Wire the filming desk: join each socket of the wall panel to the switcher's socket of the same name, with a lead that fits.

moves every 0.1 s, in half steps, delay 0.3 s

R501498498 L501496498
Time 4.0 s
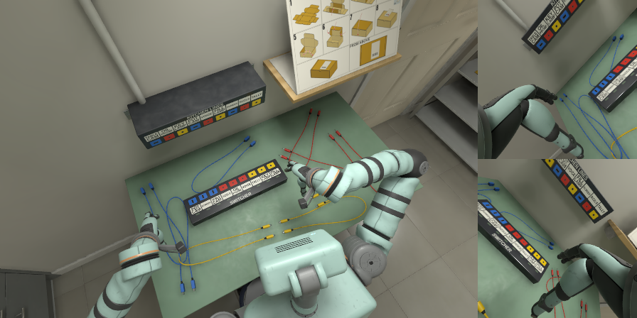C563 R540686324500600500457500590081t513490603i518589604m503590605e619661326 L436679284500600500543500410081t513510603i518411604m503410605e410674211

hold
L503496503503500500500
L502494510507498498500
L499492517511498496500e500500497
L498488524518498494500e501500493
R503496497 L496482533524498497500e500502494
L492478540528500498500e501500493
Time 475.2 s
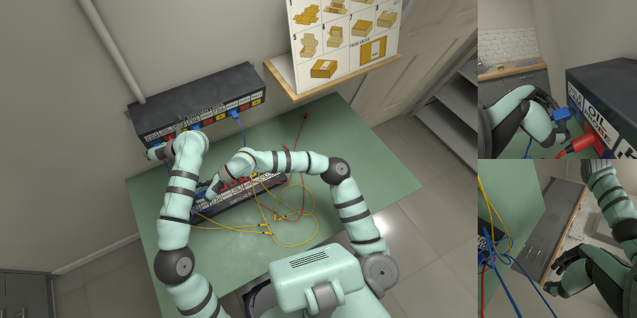C563 R458691319416550522475500403023t512521605i518557605m503557605e571675327 L429667347471578556589500545009t514477591i516449593m505462553e458649259

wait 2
L503496497496496499500
L503496497493492499500
L503498503496496499500
L500498503
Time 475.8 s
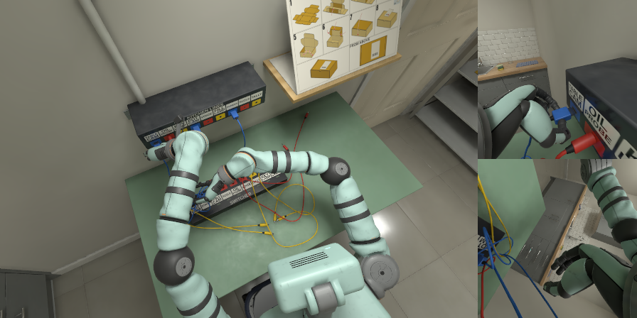C563 R457691319416550522475500403023t512521605i518557605m503557605e571675327 L429667346471578555589501547009t514477591i516449593m505462553e459649260

L499496502
L499496502
Lt503488493i503517488
Lt503485491i503520486
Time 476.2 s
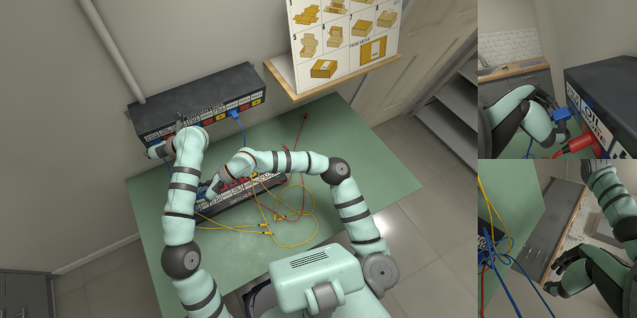C563 R458691319416550522475500403023t512521605i518557605m503557605e571675327 L429667347470580553588501548009t514477591i516449593m505462553e462650262

Lt503483490i504521484
Lt503480488i505523482
L498498499t504478486i506525480
Lt504477486i506525479
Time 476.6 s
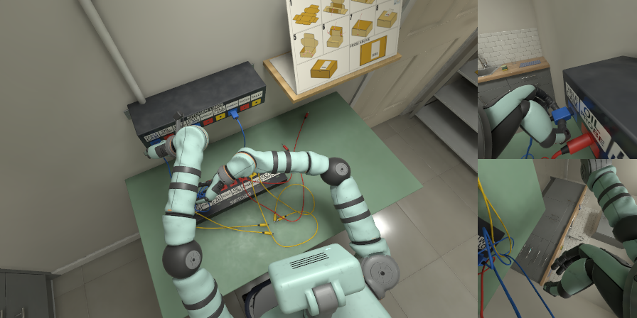C563 R458691319416550522475500403023t512521605i518557605m503557605e571676327 L429667347470580553588501548009t514477591i515449593m505462553e462650263

L498498499506500502500t504477485
L498498499510500506500
L497498500513500506500
L497498500513500506500
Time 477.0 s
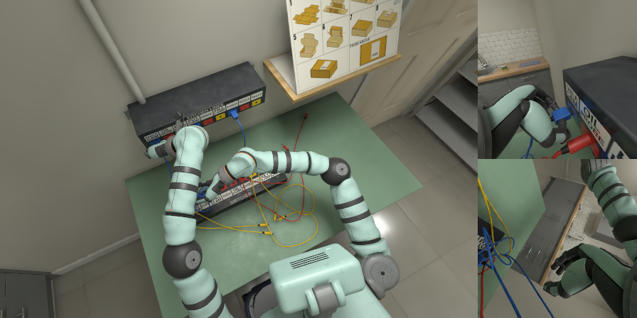C563 R458691319416550522475500403023t512521605i518557605m503557605e571676327 L429667348470579554588501548009t515477592i515449593m505462553e461650262

L497498500515500507500
L499498502515500507500
L496498502513500506500
L496498502512502505500
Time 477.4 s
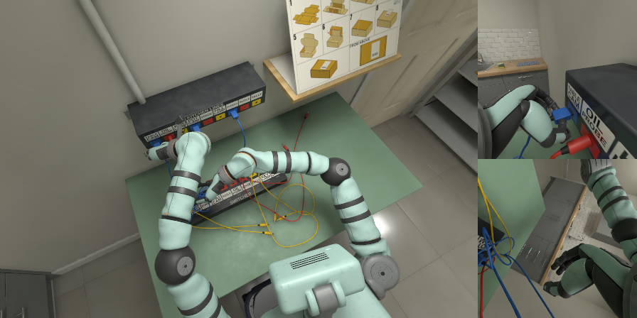C563 R458691319416550522475500403023t512521605i518557605m503557605e571676327 L429667348466571562588501548008t515477592i515449593m505462553e457649259

L499498502507502504500
L499498502t503474483i507527479
hold
hold
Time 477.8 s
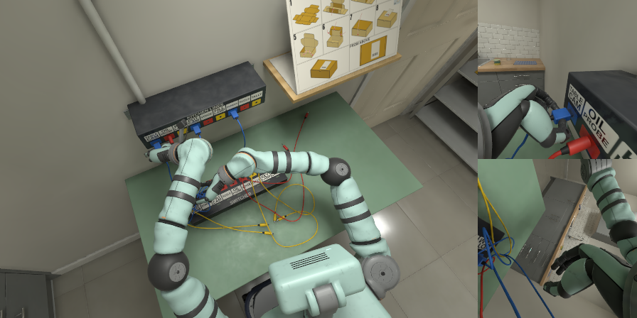C563 R458691319416550522475500403023t512521605i518557605m503557605e570676327 L429667348464564567588500547008t515476592i515449593m505462552e455649257

hold
hold
L499498502
hold
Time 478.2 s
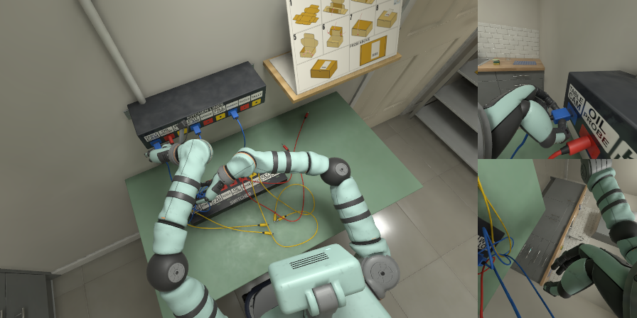C563 R458691319416550522475500403023t512521605i518557605m503557605e570676327 L429667348464564568588500547008t514476592i515449594m505462553e455649257

hold
hold
hold
hold
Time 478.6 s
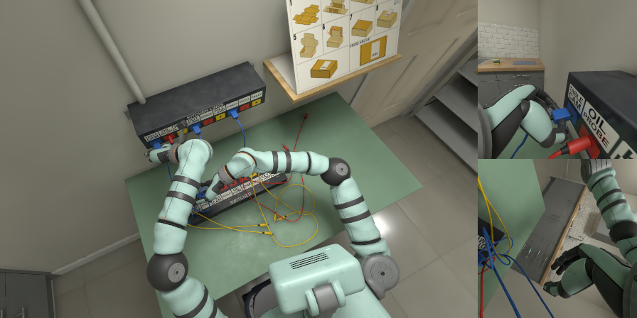C563 R458691319416550522475500403023t512521605i518557605m503557605e570676327 L429667348464564568588500547008t514476592i515449594m505462553e454649257

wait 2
L499498504
L496498507
L495498509
L495498512i507528477
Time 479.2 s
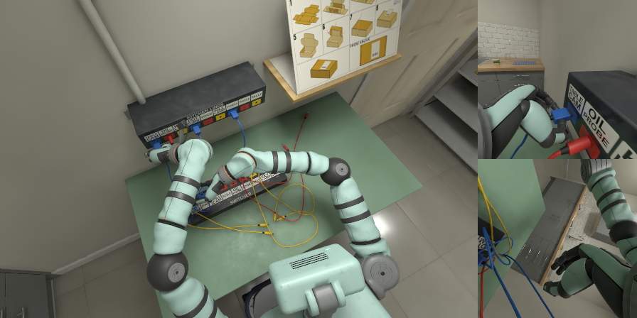C563 R458691319416550522475500403023t512521605i518557605m503557605e570676327 L429667348464564568588500547008t514476592i515449594m505462553e455649257

L496500515
L496500515
L497500513500500500500
hold
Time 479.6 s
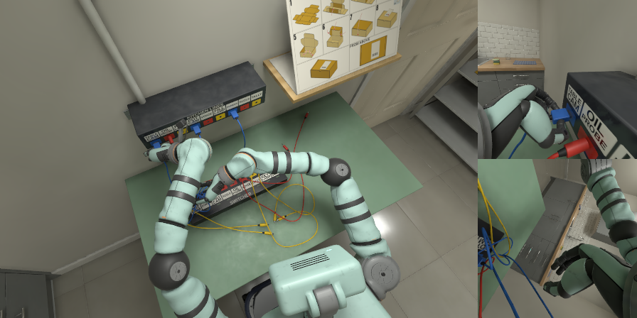C563 R458690318416550522475500403023t512521605i518557605m503557605e570676327 L428666349464564568588500547008t511475591i515448594m505462553e455650258

hold
hold
hold
hold
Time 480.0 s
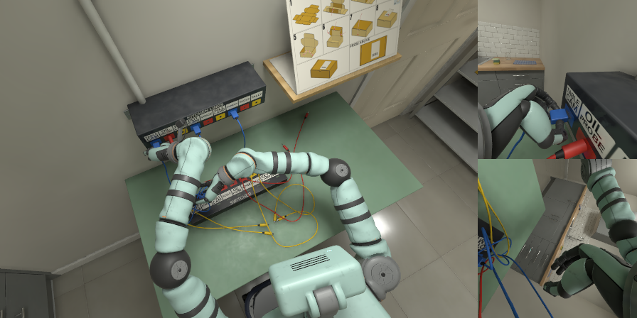C563 R458691319416550522475500403023t512521605i518557605m503557605e570676327 L428667350464564567588500548008t510475591i515448594m505462553e456650259

hold
L502498507
L501498508
L502498510
L501498511
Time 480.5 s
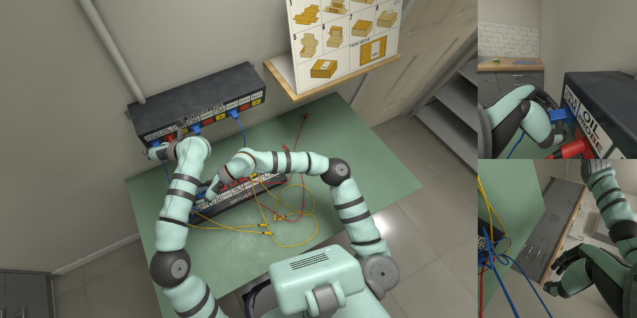C563 R457691319416550522475500403023t512521605i518557605m503557605e570676327 L427667350464564567588500548008t511475591i515448594m505462553e456650259

L501496511
L501496511
L501498511
hold
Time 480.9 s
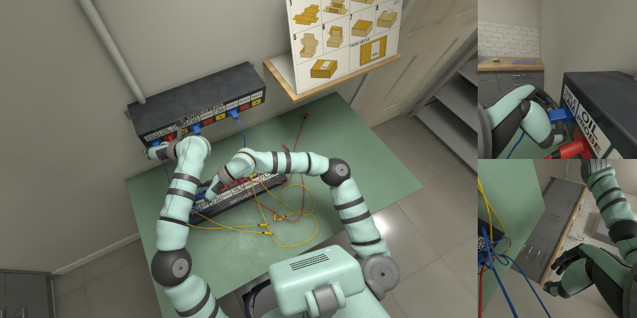C563 R457690318416550522475500403023t512521605i518557605m503557605e570676327 L427666350464564567588500548008t511475591i515448594m505462553e456651260

hold
hold
Ri500502500m500499500
Rt501493501i499509502m500493497
